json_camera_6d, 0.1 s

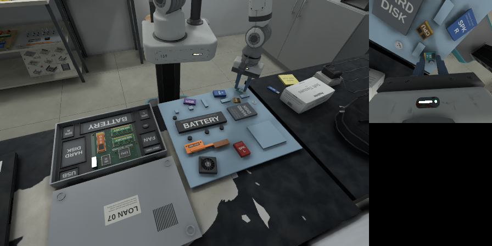R 248 -158 799, -3 65 76, -88 -38 29, 29. Base. Camera 536, 3 -65 -76
{"arm": {"position": [0.248, -0.158, 0.799], "rotation": [-0.475, 0.657, -0.585, -0.879, -0.379, 0.289], "gripper": 0.029}, "base": [0.000, 0.000, 0.000]}

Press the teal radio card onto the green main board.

{"arm": {"position": [0.227, -0.162, 0.772], "rotation": [-0.444, 0.670, -0.595, -0.895, -0.355, 0.268], "gripper": 0.024}, "base": [0.000, 0.000, -0.001]}
